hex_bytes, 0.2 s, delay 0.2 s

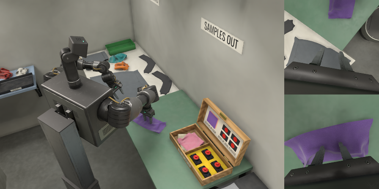R -83 1355 1414, 0 100 0, -77 0 64, 46. L -289 1215 1575, 28 95 13, -72 30 -63, 46. Base. Camera 1376, -6 61 79, 100 9 0

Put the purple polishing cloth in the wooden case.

8047FD81D80080080095280080080080080080093D800800800
